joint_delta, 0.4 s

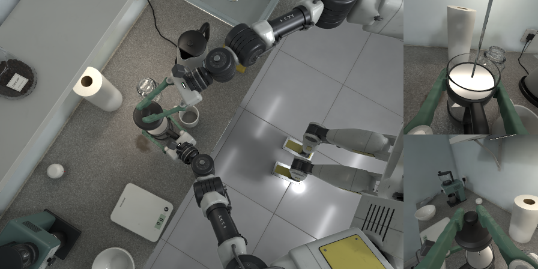R joints 112 -7 -82 54 -17 -9 -98, 795 276 315, 57 78 -26, 81 -59 0, 24. L joints -57 137 44 94 20 -31 -78, 801 273 120, 90 -28 -34, -30 -95 0, 88. Torso joints 439. Camera 579 352 1012, 6 -13 -99, -90 -43 0

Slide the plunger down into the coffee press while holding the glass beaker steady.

R453493472474549516469476 L500500501498495503506490
